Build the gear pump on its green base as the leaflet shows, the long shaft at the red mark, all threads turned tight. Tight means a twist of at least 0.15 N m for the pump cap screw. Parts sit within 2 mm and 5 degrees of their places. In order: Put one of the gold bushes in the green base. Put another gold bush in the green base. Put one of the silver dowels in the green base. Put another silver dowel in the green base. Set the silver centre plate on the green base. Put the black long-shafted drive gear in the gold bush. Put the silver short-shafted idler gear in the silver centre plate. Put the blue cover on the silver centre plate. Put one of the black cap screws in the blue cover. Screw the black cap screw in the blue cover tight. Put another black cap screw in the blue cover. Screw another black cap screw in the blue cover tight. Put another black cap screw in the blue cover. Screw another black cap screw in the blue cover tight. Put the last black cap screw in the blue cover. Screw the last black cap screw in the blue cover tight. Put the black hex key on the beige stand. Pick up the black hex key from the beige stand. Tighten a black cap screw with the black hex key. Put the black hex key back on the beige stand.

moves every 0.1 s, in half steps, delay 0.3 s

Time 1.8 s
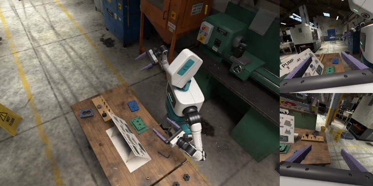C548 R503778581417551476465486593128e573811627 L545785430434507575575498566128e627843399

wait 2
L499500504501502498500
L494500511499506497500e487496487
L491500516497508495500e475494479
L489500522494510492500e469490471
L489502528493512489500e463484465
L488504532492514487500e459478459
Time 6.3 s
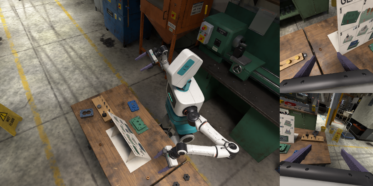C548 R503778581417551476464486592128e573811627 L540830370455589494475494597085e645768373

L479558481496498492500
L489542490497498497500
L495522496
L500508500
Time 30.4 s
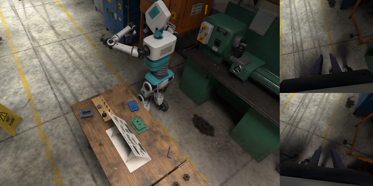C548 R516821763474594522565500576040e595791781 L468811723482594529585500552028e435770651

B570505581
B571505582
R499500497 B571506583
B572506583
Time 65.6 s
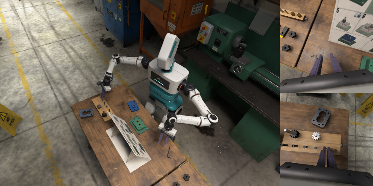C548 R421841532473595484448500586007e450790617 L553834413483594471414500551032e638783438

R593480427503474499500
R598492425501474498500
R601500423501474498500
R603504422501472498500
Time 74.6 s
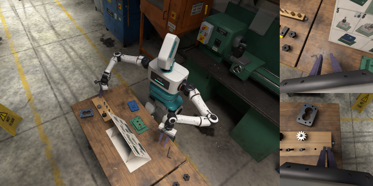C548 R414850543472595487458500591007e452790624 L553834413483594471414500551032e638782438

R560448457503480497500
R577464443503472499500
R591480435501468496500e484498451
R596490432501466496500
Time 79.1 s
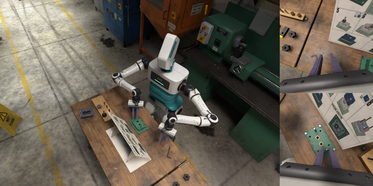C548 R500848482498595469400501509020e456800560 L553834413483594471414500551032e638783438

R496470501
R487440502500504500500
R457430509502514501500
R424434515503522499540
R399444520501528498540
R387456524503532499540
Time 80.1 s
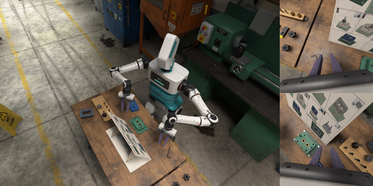C548 R475827487491596472406502534047e450790568 L553834413483594471414500551032e638783438

R374500518501540504500
R374510518498540506500
R375520516498540506500
R376530514498540506500
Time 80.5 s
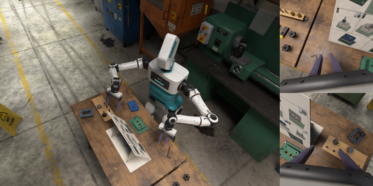C548 R447824492483596476420501560105e448787577 L553834413483594471414500551032e638783438

R379538509498540508500
R382546508497540510500
R388554508496538511500
R398560505494536511500
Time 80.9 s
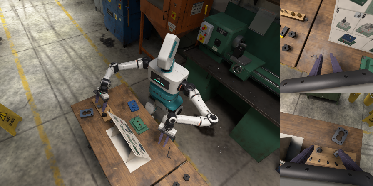C548 R419829496474595482443500582105e447787579 L553834413483594471414500551032e638783438

R419558503495528509500
R445554501498518508500
R469548498498510506500
R486540498499504504500
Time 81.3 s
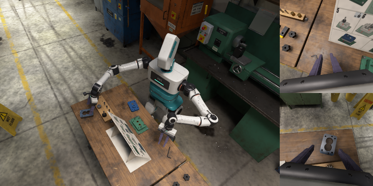C548 R395841498464593488468500595105e448789574 L553834413483594471414500551032e638783438

R494524498
R501508498499500502500
hold
hold
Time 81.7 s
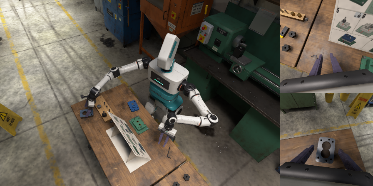C548 R389851498461592490475499597105e450793571 L553834413483594471414500551032e638783438

R501516498
R503532499
R503536499
R500530500
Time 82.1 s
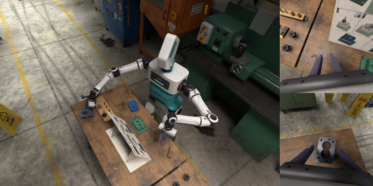C548 R389851498461591490475500597105e450793571 L553834413483594471414500551032e638783438

R500516500
hold
hold
R500500500498500499467
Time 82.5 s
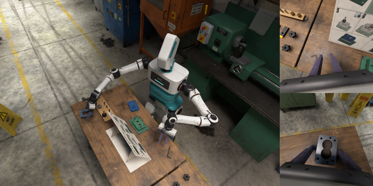C548 R389858498461591490475500597105e451796571 L553834413483594471414500551032e638783438

hold
R500500500500500500500
R500500500
hold
hold
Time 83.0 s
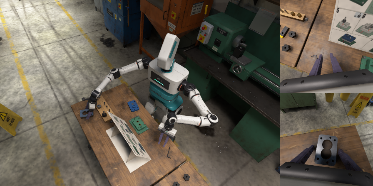C548 R389859498461591489475501597105e451797571 L553834413483594471414500551032e638783438

hold
hold
R502472501
R506442500500498500500
R521414499503492499500
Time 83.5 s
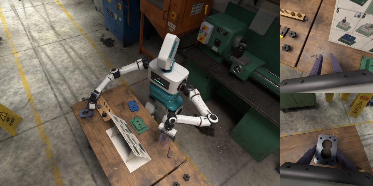C548 R389859498461591490475500597082e451797571 L553834413483594471414500551032e638783438

R544406502505484497500
R565412502508476496500
R585428504509470492500
R601444506511464491500
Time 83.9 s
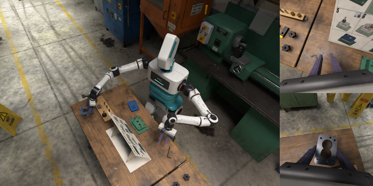C548 R393845498462592489471499596082e449792573 L553834413483594471414500551032e638783438

R612456505511458491500
R619466503509456490500
R621472504509454490500
R623476502508452490500
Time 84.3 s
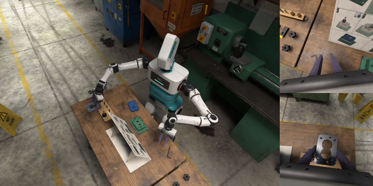C548 R412831499470594487448495585082e447787578 L553834413483594471414500551032e638783438

R624476500505450491500
R623480496503446490500e501488492
R625482492503442490500e499478496
R626490488499436491500e501486490
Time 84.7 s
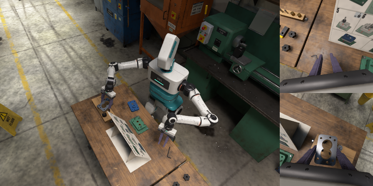C548 R439825499481597484421494561082e447786580 L553834413483594471414500551032e638783438

R626496482495432490500e504502482
R619512469490424491500e505518478
R610524458484418491500
R599538454479420493500
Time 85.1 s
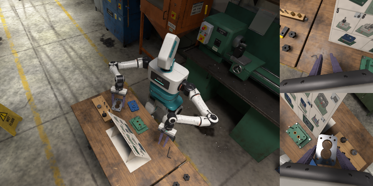C548 R466823497495598479402499519082e447783579 L553834413483594471414500551032e638782438

R584544456477430494500
R556542470480452496500
R528534484488474498500
R511518493
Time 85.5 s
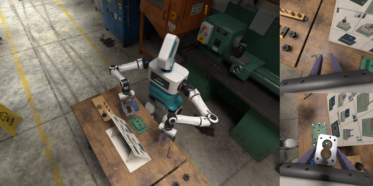C548 R489830488516594470408503460082e448789574 L553834413483594471414500551032e638783438

R504504499498498499500
hold
hold
R518498485
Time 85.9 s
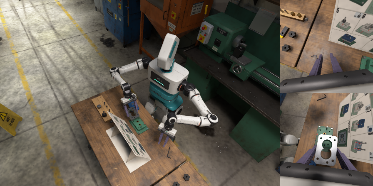C548 R495836485522592467417500445082e450795573 L553834413483594471414500551032e638783438

R535500469
R541502463
R541502463
R539504464
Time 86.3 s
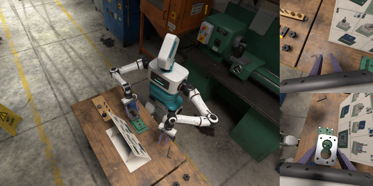C548 R497836483523591467417500444082e450796572 L553834413483594471414500551032e638783438

R535508469
R525512481
R513516492
R505508497
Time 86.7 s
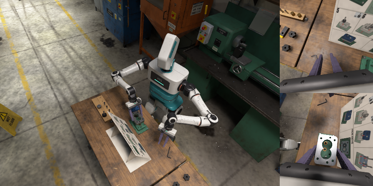C548 R506838475522592467417500444082e454796561 L553834413483594471414500551032e638783438

R501500498
hold
hold
hold
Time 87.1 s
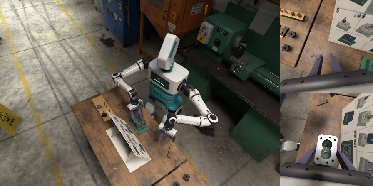C548 R509840473522592466417500445082e456797558 L553834413483594471414500551032e638783438

R501502503
R501506503
R500508500501500498500
R500510500
R500510500
R499508502
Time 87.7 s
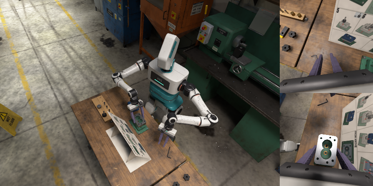C548 R509841473522591466417500444082e456798558 L553834413483594471414500551032e638783438

R499508502
R500508500
R500508500
R502508501
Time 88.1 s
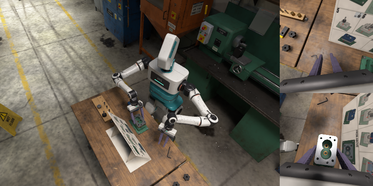C548 R509844473523591467417501445082e457799559 L553834413483594471414500551032e638783438

R500508500
R500508500
R500510500
R499510502
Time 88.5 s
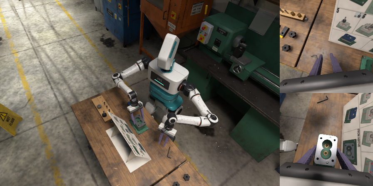C548 R509846473523591467417501444082e457800559 L553834413483594471414500551032e638783438

R499508502
R500506500
R500504500
hold
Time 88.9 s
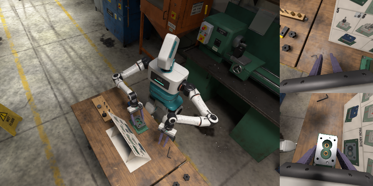C548 R509849473523591467417501444082e457802559 L553834413483594471414500551032e638783438

hold
R502502501500500500514
hold
hold
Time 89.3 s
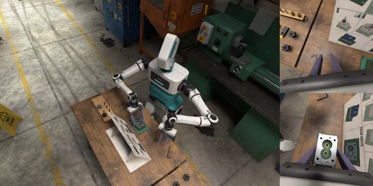C548 R509850473523591466417500444082e457802560 L553834413483594471414500551032e638783438

hold
hold
hold
hold
hold
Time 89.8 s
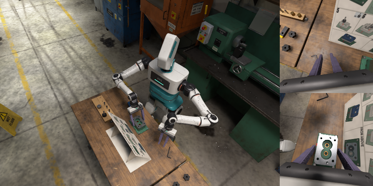C548 R509850473523591466417500444096e457802560 L553834413483594471414500551032e638783438

R497470501
R492440504502504501500
R469430519506516500500
R442434536510530501460
R414454550512542502460
R399478560514552502460
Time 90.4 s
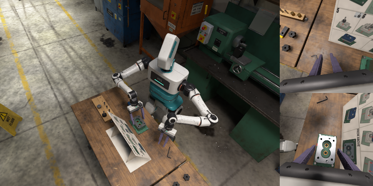C548 R508844473522592467416500446096e456799559 L553834413483594471414500551032e638783438

R390490561513556504460
R384496553511558504463
R380496539507560504500
R376496527504560506500
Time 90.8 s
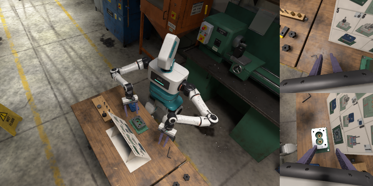C548 R491834484511594469403503474071e451792568 L553834413483594471414500551032e638783438

R375496510501560504500
R377498498496558505500
R384498489494552506500
R397500486492546506500
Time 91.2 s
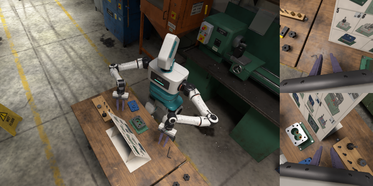C548 R464832493495596473402501520034e447789580 L553834413483594471414500551032e638783438

R423504485494536504500
R447510489495524503500
R473524493497512503500
R492538498
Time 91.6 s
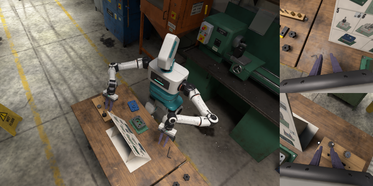C548 R438832491482595474418500558034e447788581 L553834413483594471414500551032e638783438

R501540498
R502534501
R502520501
R500506500
